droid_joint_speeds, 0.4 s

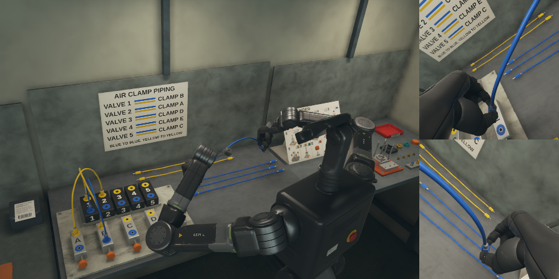R joints 100 62 -90 113 70 -72 57, 491 -260 232, -1 6 -100, 100 -3 -1, 1, tips 15 36 124, 16 59 126, 7 45 62, -10 43 56, -22 42 50. L joints 62 38 -41 121 53 -101 48, 453 143 232, -1 -6 -100, -98 20 0, 0, tips 15 -37 123, 16 -60 125, 7 -46 63, -10 -43 56, -22 -42 51. Torso joints 334. Base. Camera -441 833 1110, 66 -55 -52, -61 -79 5

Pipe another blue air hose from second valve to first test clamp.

[-0.08, -0.15, 0.16, -0.09, 0.35, 0.41, 0.17, 1.00, 0.000, 0.000, -0.001, 0.001, 0.000, 0.000, 0.000, 0.000, 0.000, 0.000, 0.000, 0.000, 0.000, 0.000, 0.000, -0.39, 0.36, 0.65, 0.05, 0.64, 0.36, 0.00, 1.00, -0.006, 0.035, 0.020, -0.009, -0.037, 0.022, 0.000, 0.000, -0.003, 0.000, -0.003, 0.001, 0.000, 0.000, 0.000, 0.003, 0.000, 0.000, 0.000]
